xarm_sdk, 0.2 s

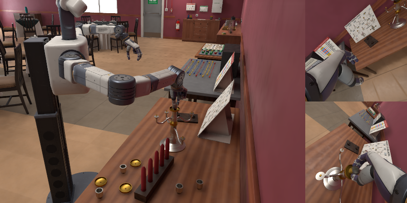R 572 -209 260, 0 0 -100, 52 86 0, 21, tips 14 29 124, 24 65 125, 6 65 124, -10 40 61, -21 40 55. L 429 399 373, 0 0 -100, -91 42 0, 55, tips 15 -12 125, 24 -82 125, 6 -82 126, -10 -40 66, -21 -39 59. Base. Camera 223 -1291 769, 19 90 -40, 98 -20 2
right.set_servo_cartesian([572.4, -208.8, 259.9, -179.8, -0.1, 149.0])
right.set_gripper_position(183)
right.move_thumb(14.3, 29.3, 123.7)
right.move_index(24.4, 65.3, 124.6)
right.move_middle(5.9, 64.6, 124.5)
right.move_ring(-9.7, 40.1, 60.7)
right.move_little(-20.8, 39.9, 54.7)
left.set_servo_cartesian([429.1, 399.5, 372.9, 180.0, 0.1, -115.1])
left.set_gripper_position(489)
left.move_thumb(14.7, -12.1, 124.7)
left.move_index(24.1, -82.2, 125.4)
left.move_middle(6.4, -82.4, 125.6)
left.move_ring(-10.2, -40.4, 66.0)
left.move_little(-21.3, -39.4, 59.2)
base.move(0.0, 0.0, 0.0)

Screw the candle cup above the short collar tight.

right.set_servo_cartesian([572.3, -207.5, 260.5, -179.9, 0.0, 128.4])
right.set_gripper_position(54)
right.move_thumb(17.3, 49.1, 116.7)
right.move_index(22.3, 56.2, 122.1)
right.move_middle(5.8, 55.4, 120.9)
right.move_ring(-9.7, 40.0, 58.4)
right.move_little(-20.8, 39.8, 52.7)
left.set_servo_cartesian([429.3, 399.6, 373.1, 180.0, 0.1, -115.1])
left.set_gripper_position(490)
left.move_thumb(14.6, -12.1, 124.8)
left.move_ring(-10.3, -40.3, 66.0)
left.move_little(-21.6, -39.4, 58.5)
